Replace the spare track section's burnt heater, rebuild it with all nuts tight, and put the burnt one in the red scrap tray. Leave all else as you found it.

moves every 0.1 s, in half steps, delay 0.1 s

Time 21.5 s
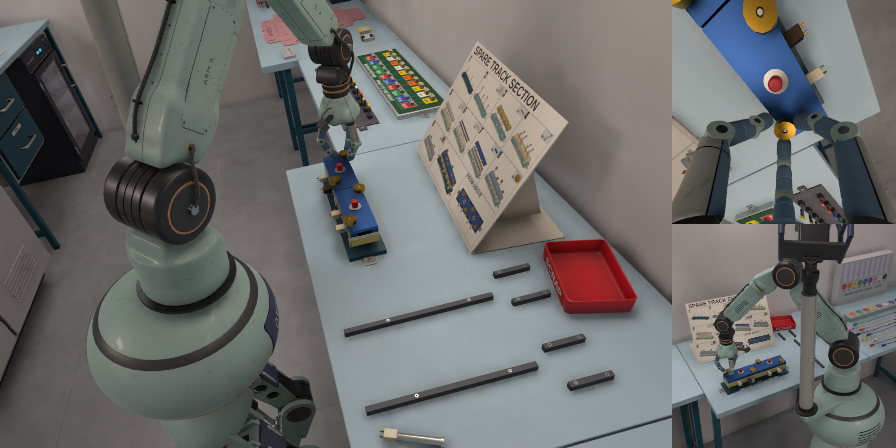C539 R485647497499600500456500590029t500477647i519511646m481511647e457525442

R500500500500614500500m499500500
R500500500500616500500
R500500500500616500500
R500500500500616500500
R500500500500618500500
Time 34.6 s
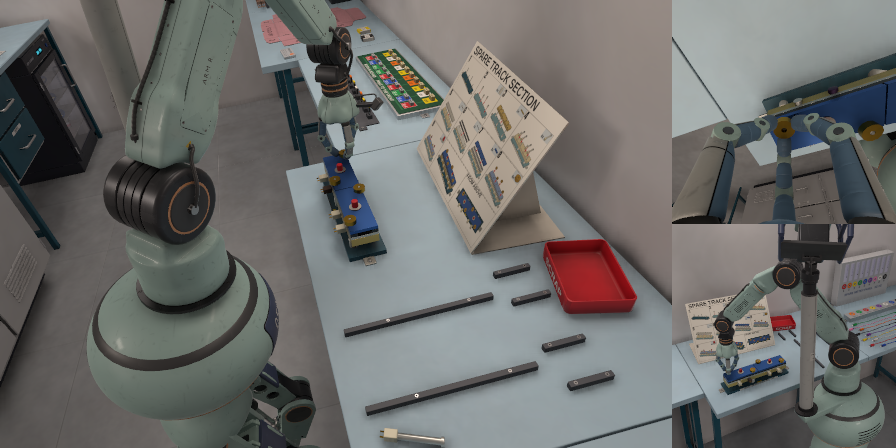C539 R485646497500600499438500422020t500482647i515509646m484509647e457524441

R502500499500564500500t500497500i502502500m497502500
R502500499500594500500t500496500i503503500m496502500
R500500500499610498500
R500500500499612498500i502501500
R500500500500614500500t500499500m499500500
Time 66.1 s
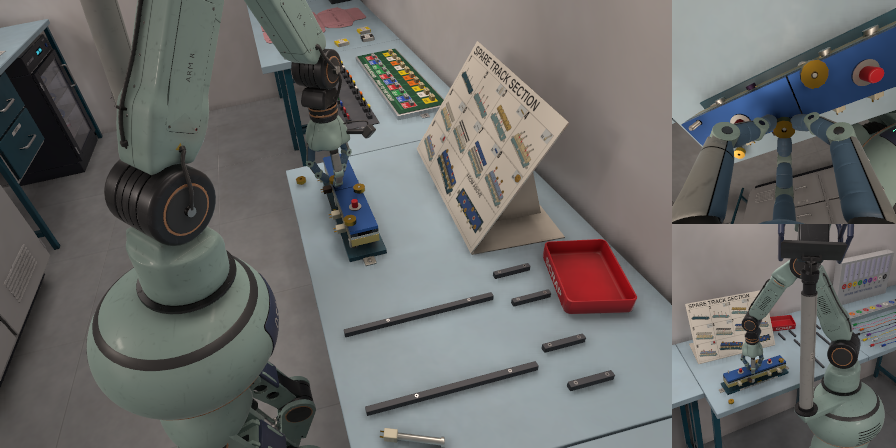C539 R479647470500600500434500425019t500482647i516509646m486509646e453515426

R499500498500502500500t500516493i481486488m518492490
R501498497500514500500t500508497i491492495m509496496
R501498497498534501500t500499500i500500501m499500500
R501498497498568501500t500498500i502501500m498501500
R501498497500600500500t500497499i503502499m497502499
R501500497500612500500t500498499i503502499
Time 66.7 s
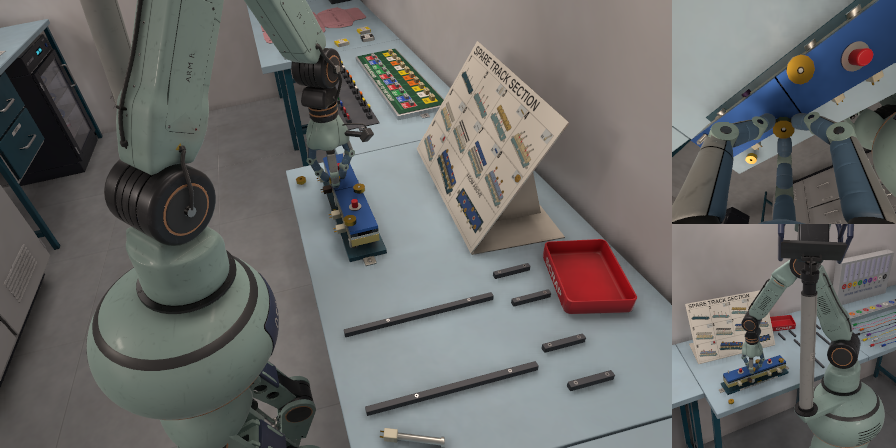C539 R479647470500600500410500456024t500479647i517509647m484510646e453514426

R500500500500614500500i502501500
R500500500500616500500
R500500500500618500500m500499500
R500500500498616501500t500499500m499500500
R500500500498614501500m499499501
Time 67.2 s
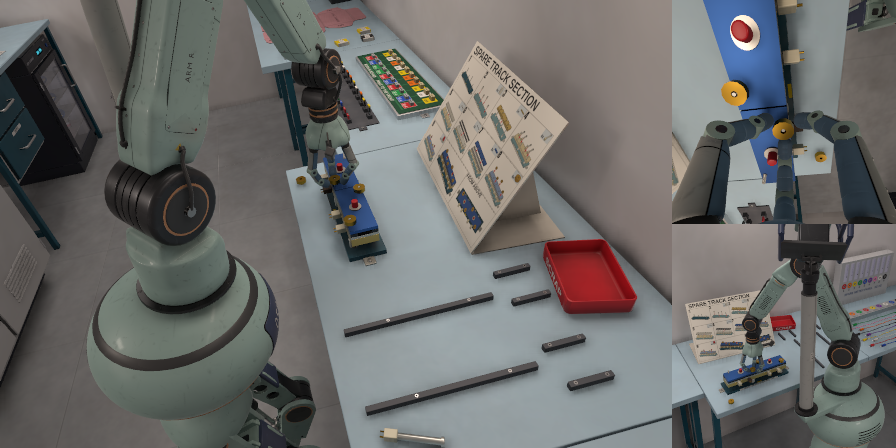C539 R479647470500600500420500559028t500478646i520510646m482512646e453514426

R500500500500616500500
R500500500500616500500i500501500
R500500500500616500500
R500500500500616500500
R500500500500616500500m499500500
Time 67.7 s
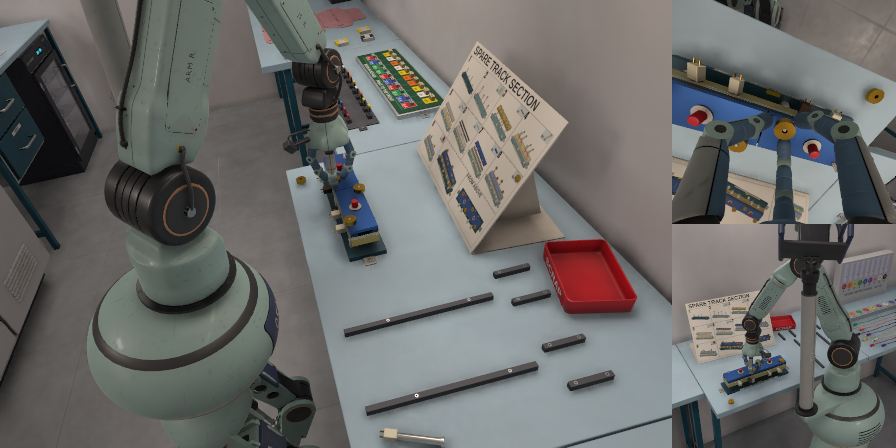C539 R479647470500600500517500598029t500477646i520511646m481511646e453514426

R500500500500616500500
R500500500500616500500
R500500500500618500500
R500500500500614500500
R500500500500616500500
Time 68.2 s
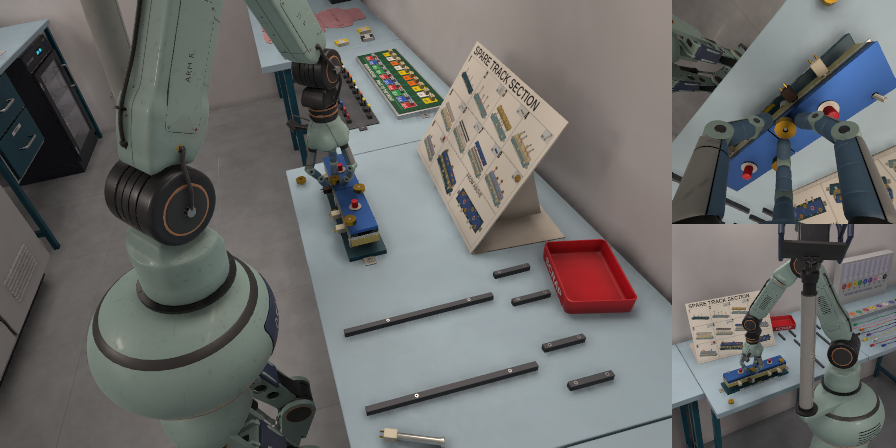C539 R479647470500600500596500528030t500477646i520511646m480511647e453514426

R500500500500614500500
R500500500500616500500
R500500500500616500500
R500500500500614500500
R500500500500616500500
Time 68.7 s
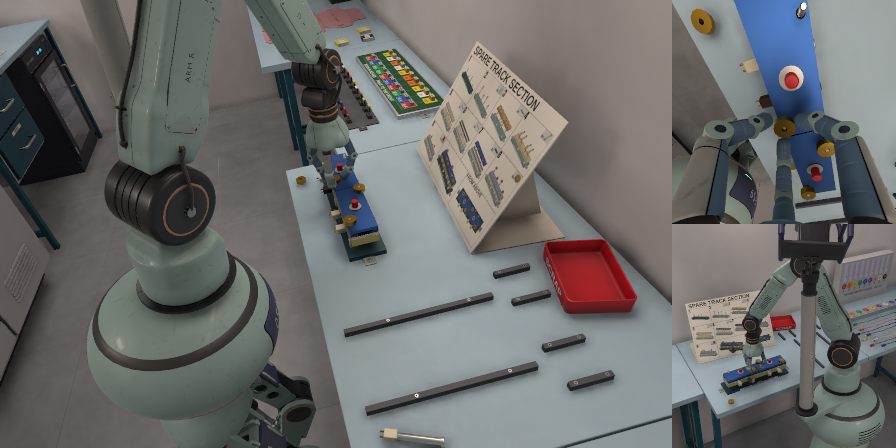C539 R479647470500600500569500428030t500477646i520511646m480511647e453514426

R500500500500618500500
R500500500499616498500
R500500500499608498500
R500500500500566500500
R500500500500524500500
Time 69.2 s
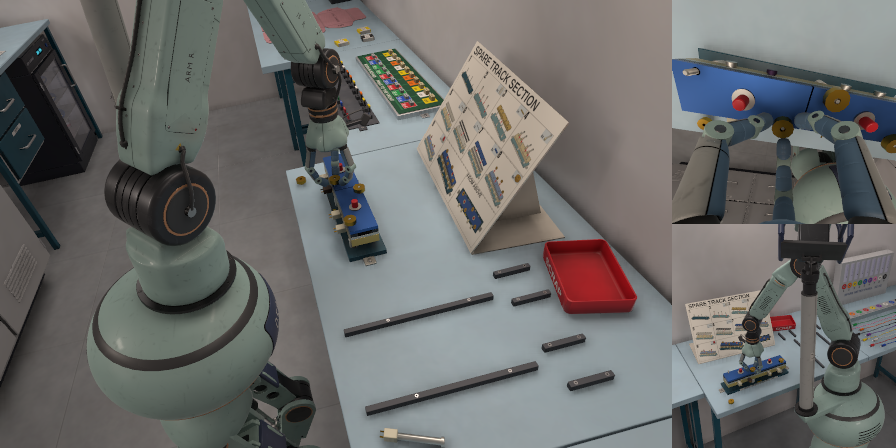C539 R479647470501600500473500404030t500477646i520511646m480511647e453514426

hold
hold
R500500500500498500500t500505500i496498500m504498500
R500500500500496500500
R500500500500494500500t500505500m504498500
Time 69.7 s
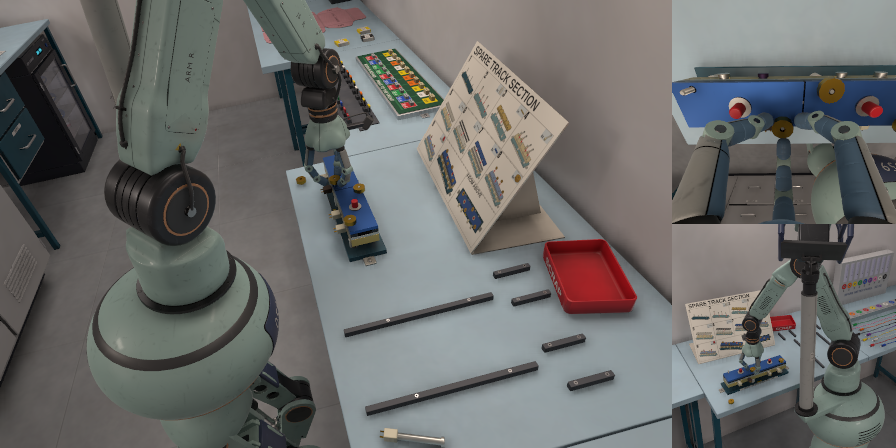C539 R479647470501600500470500405026t500479647i518511646m482510647e453514426

R500500500500488500500t500499500i496498500m505498500
R500500500500472500500i501500500m504498500
R500500500500452500500t500505498i497498498m504498498
R500500500500422500500t500512495i490493494m510495494
R500500500500398500500t500512495i489493494m511495493
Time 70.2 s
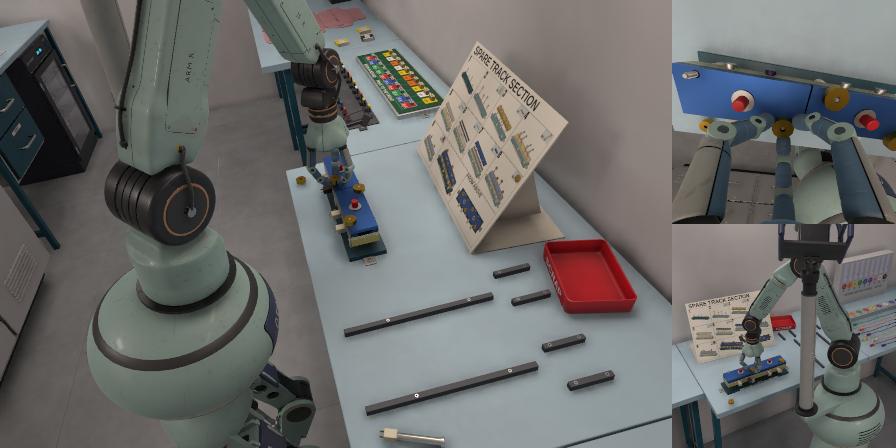C539 R479647470501600500500500400022t500480647i516510646m484508647e453514426

R502500499500390500500t500512495i488491493m513495493
R502498499500388500500t500512495i486490492m515494492
R500498500500386500500t500514494i484489491m517493491
R500498500500386500500t500515493i482488489m519492489
R500498500500386500500t500515493i482487489m520492489
